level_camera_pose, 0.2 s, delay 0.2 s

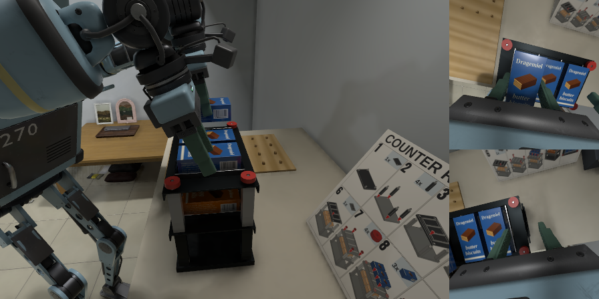R -33 192 329, 34 94 4, 10 0 -99, 58. L -46 177 533, 19 98 3, 10 1 -99, 55. Base. Camera 1307, -1 48 88, 100 2 0
R492548332534594504510500401058 L488544383519598503510501401055 B500500500

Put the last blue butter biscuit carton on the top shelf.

R492548332534594504511500401058 L489547385520598502510500401053
